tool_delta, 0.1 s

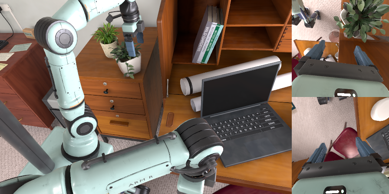R 51 515 160, 0 100 0, 32 0 95, 94. L -97 444 726, 0 100 0, 32 0 95, 94. Camera 726, -9 73 68, 99 12 0

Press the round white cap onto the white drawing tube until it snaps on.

hold
